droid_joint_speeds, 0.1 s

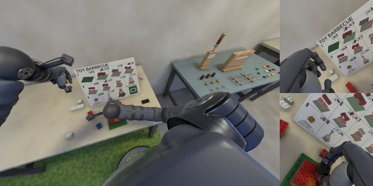R joints 20 16 -51 119 -9 -105 65, 435 -68 90, 0 0 -100, 96 -28 0, 26, tips 15 26 124, 23 67 125, 5 67 125, -10 42 56, -22 42 51. L joints 70 22 -52 112 47 -104 52, 522 40 339, 0 0 -100, -97 26 0, 12, tips 18 -28 106, 17 -66 108, 6 -44 74, -10 -40 66, -22 -39 59. Torso joints 699. Base. Head -37 53. Camera 110 -44 662, 48 -36 -80, -60 -80 0

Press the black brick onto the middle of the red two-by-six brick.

[-0.09, 0.10, -0.03, 0.03, 0.03, 0.24, -0.02, 0.88, 0.000, 0.000, 0.000, 0.000, 0.000, 0.000, 0.000, 0.000, 0.000, 0.000, 0.000, 0.000, 0.000, 0.000, 0.000, 0.00, 0.00, 0.00, 0.00, 0.00, 0.00, 0.00, 0.88, 0.000, 0.000, 0.000, 0.000, 0.000, 0.000, 0.000, 0.000, 0.000, 0.000, 0.000, 0.000, 0.000, 0.000, 0.000, 0.000, 0.000, 0.000, 0.00, 0.00, 0.00]
